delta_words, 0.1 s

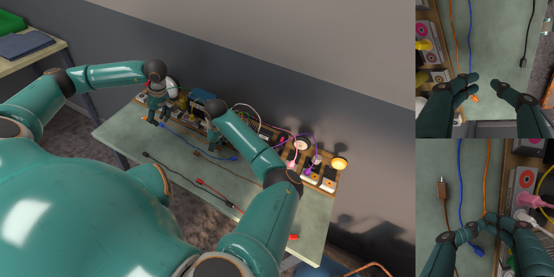R 67 697 544, 9 98 19, 43 -21 88, 0, tips 0 -5 140, 12 8 143, -12 8 143. L -159 625 601, -8 100 6, -59 0 -81, 19, tips 0 19 146, 12 -18 147, -12 -18 147. Base. Camera 729, 4 77 64, 100 -5 0

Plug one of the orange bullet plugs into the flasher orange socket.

R right 1 down 10 away 2 tipaway 0 open 14t500488505i500508503m500508503 L right 0 open 1t500500500i500500500m500500500 B500500500
